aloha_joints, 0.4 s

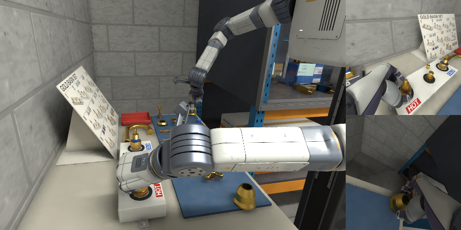R joints 49 71 -95 105 43 -86 156, 343 -484 37, 0 0 -100, -26 -97 0, 40, tips 16 18 124, 24 73 125, 7 74 125, -10 43 56, -22 42 51. L joints 35 22 -29 62 72 -51 -6, 656 136 92, -12 -57 -82, -97 26 -4, 25, tips 15 -19 124, 15 -75 125, 6 -43 74, -10 -41 65, -21 -39 59. Torso joints 899. Base. Camera 680 586 416, -20 -92 -35, -98 21 2
[0.616, 0.385, -0.507, 1.076, 1.262, -0.882, -0.107, 0.26, 0.015, -0.019, 0.124, 0.015, -0.075, 0.125, 0.006, -0.043, 0.074, -0.010, -0.041, 0.065, -0.021, -0.039, 0.059, 0.858, 1.243, -1.663, 1.834, 0.759, -1.495, 2.723, 0.42, 0.016, 0.018, 0.124, 0.024, 0.073, 0.125, 0.007, 0.074, 0.125, -0.010, 0.043, 0.056, -0.022, 0.042, 0.051, 0.899, 0.000, 0.000, 0.000]

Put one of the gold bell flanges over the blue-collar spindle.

[0.625, 0.409, -0.500, 1.114, 1.259, -0.912, -0.073, 0.26, 0.015, -0.019, 0.124, 0.015, -0.075, 0.125, 0.006, -0.043, 0.074, -0.010, -0.040, 0.066, -0.021, -0.039, 0.059, 0.859, 1.244, -1.663, 1.836, 0.759, -1.496, 2.723, 0.26, 0.018, 0.040, 0.119, 0.023, 0.062, 0.123, 0.006, 0.062, 0.122, -0.010, 0.043, 0.056, -0.021, 0.041, 0.051, 0.899, 0.000, 0.000, 0.000]
